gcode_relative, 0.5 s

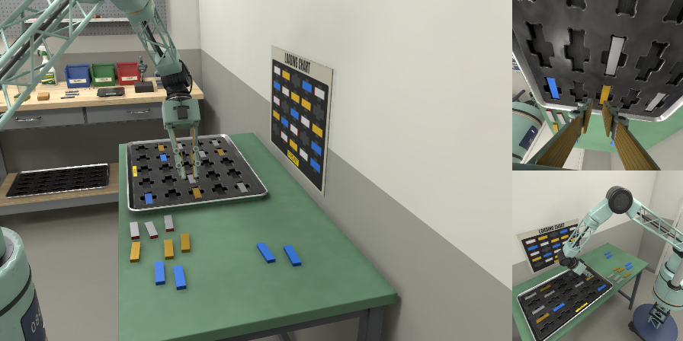R 536 523 82, 1 -57 -82, 100 0 1, 26. Base. Camera 380 -812 651, 26 88 -39, 96 -28 0

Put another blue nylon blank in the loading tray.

G91 G1 X-23.1 Y-115.7 Z0.6 A0.2 B-0.1 C-0.1 S26.4
